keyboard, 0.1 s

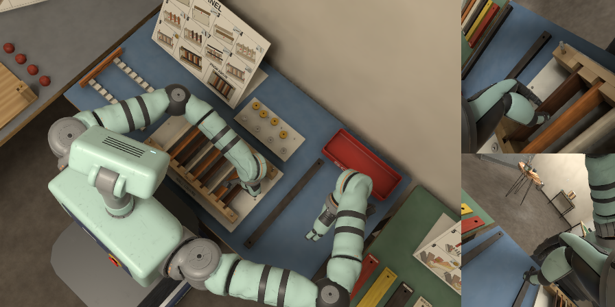R 310 1257 201, 0 100 0, -67 0 -75, 35, tips 13 15 104, 18 63 105, 3 63 106. L 114 1432 371, -37 86 35, -66 -50 55, 5, tips 13 -26 105, 13 -52 106, 6 -37 60. Base. Camera 2305, 5 95 32, 100 -5 0

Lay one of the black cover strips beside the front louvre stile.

-
